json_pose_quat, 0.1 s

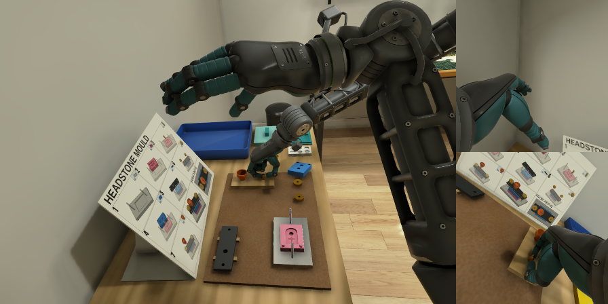R 523 -374 849, 0 0 -100, 100 0 0, 4, tips 17 33 106, 18 61 108, 6 43 74, -10 40 66. L 559 30 1296, 81 -15 -57, -52 -64 -57, 96, tips 15 12 123, 21 -106 124, 4 -106 125, -13 -107 122. Camera 465 371 1435, 18 -83 -53, -98 -14 -13
{"right": {"position": [0.523, -0.374, 0.849], "rotation": [0.001, -0.708, -0.707, -0.001], "gripper": 0.004, "thumb": [0.017, 0.033, 0.106], "index": [0.018, 0.061, 0.108], "middle": [0.006, 0.043, 0.074], "ring": [-0.010, 0.040, 0.066]}, "left": {"position": [0.559, 0.030, 1.296], "rotation": [0.131, -0.789, 0.406, -0.443], "gripper": 0.096, "thumb": [0.015, 0.012, 0.123], "index": [0.021, -0.106, 0.124], "middle": [0.004, -0.106, 0.125], "ring": [-0.013, -0.107, 0.122]}}

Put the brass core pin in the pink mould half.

{"right": {"gripper": 0.001, "thumb": [0.017, 0.034, 0.106], "index": [0.019, 0.056, 0.108], "middle": [0.006, 0.043, 0.075], "ring": [-0.010, 0.040, 0.067]}}
